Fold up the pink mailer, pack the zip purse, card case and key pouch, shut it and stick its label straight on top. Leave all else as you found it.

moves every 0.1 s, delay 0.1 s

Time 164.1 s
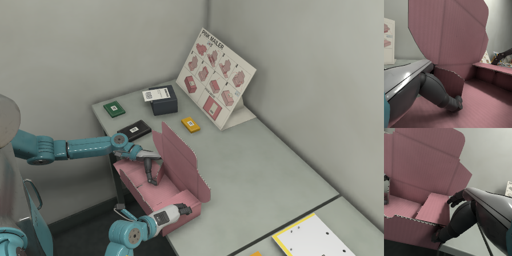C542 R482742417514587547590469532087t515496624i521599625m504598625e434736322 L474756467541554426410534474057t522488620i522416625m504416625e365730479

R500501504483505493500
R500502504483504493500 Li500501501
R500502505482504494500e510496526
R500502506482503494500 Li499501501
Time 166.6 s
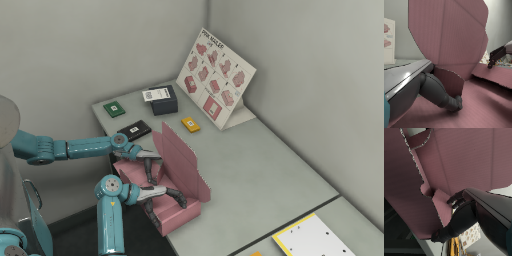C542 R481744420549582470577476559085t516496624i522597626m497597624e444730351 L474756467542553426410534473057t522488620i521415625m504416625e365730479

R502510501507487515500m508499501
R503508499507488514500t502505502m504498501
R504510499505488514500
R504511499504488514500m501497501
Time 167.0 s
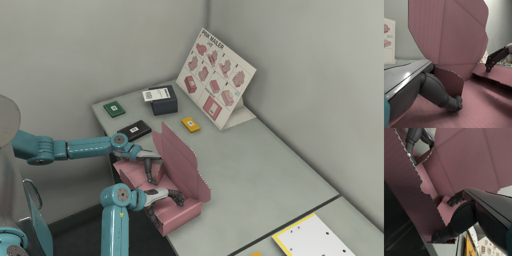C542 R479746422538592487570481569086t515497624i521597626m507598625e445731342 L474756467542553426410534473057t522488620i521415626m504416625e365730479

R504510498502490512500 Li500501499
R504509498501493509500t499506501m499496501
Rt498505500m498495500
Rm497495500
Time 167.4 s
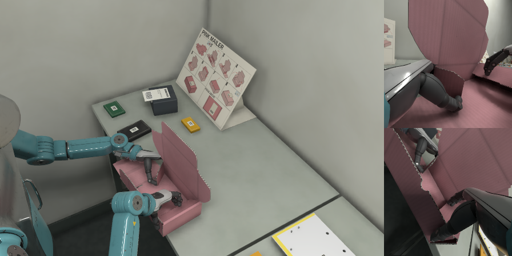C542 R479748423523597499560487579087t518497625i521597626m508599625e447730337 L474756467542553426410534473057t522488620i521416625m504416625e365730479

Rt497505500
Rt497505500m498494501
R503506497t497505500m498494501
R500505496499499502500t497505500m497493501 Li500502500
R497504494500497503500
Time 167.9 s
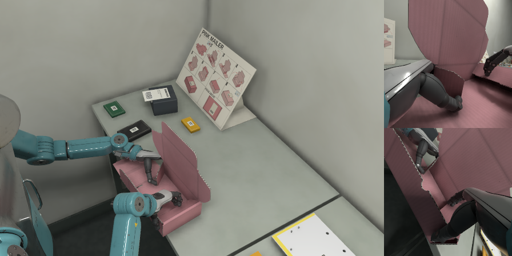C542 R479748423522598500559487580086t516497624i521597626m507600625e447730336 L474756467542553426410534473057t522488620i521416625m504416625e365730479

R496503491501493503500t497503500m497491501
R495503488501489503500t498501500m497491501
R498503488500485503500t501497500e510491474
R501504488500483503500i500499500m498492500 Li500501501
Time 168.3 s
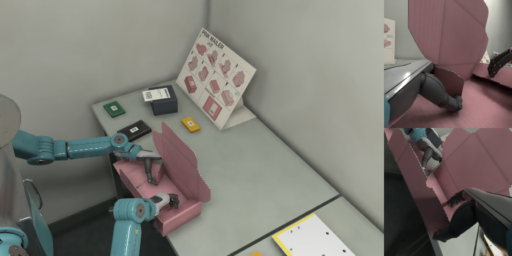C542 R476748420519598505550486585082t513501624i521597626m504598626e448730330 L474756467542553426410534473057t522488620i521416625m504416625e365730479

R503504490499482503500m499492500
R504504492499482503500t501501500i500498500m500494500
R507503495498483502500t501503500i500499500m501499500
R509503497498483501500t500507501i500497501m501499500
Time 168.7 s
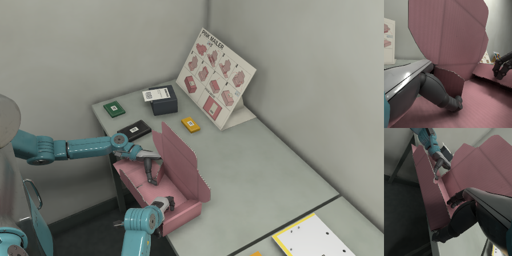C542 R476748417515598510526486596083t515498624i521596626m503596625e453724321 L474756467542553426410534473057t522488620i521416626m504416625e365730479

R510503499498482501500t500506501m501499500
R510502500498482501500
R510501501499482501500 Li500502499
R509501502499482501500
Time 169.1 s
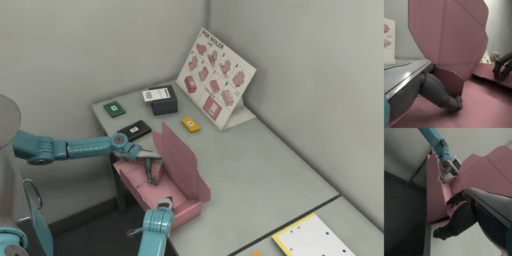C542 R479748416511599511500489599075t515505625i521593626m504596625e459718319 L474756467542553426410534473057t522488620i521416626m504416625e365730479

R509501503499483500500t500501500i500499500m500499500
R509501505499484500500
R509501505499484500500m500499500
R509501505499483500500i500499500m500499500 Li500501500
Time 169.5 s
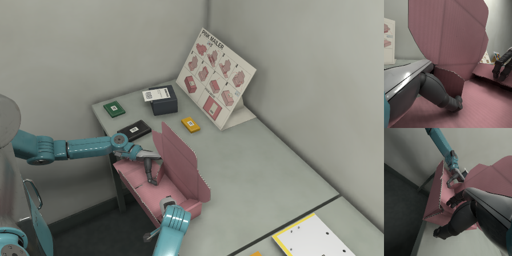C542 R482748416509599513478489597073t515505625i521592627m504595625e463714322 L474756467542553426410534473057t522488620i521416625m504416625e365730479

R509501505499483500500t500501500m500499500
R508500506499485500500m500499500
R506501505499489499500i500499500
R503501504500493499500i500498500m500499500
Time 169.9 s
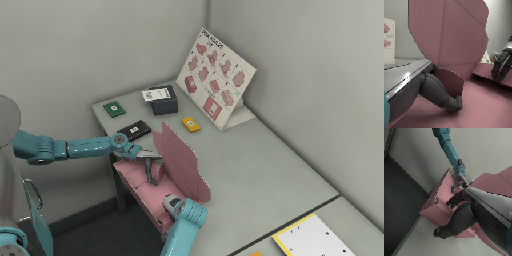C542 R485748419505599514452490587072t515506625i521592626m504594625e467711330 L474756467542553426410534473057t522488620i521416625m504416625e365730479

R502502503t500501500
R501502503499500499500 Li500501501
R500502503m500499500
R500501503t500501500
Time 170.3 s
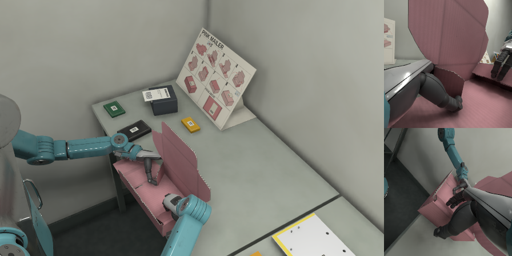C542 R486748420505599514447491584070t515507625i521591626m504593625e467710332 L474756467542553426410534473057t522488620i521416625m504416625e365730479

R501502502500500499500
R501502502i500499500
Rm500499500
Rt500501500
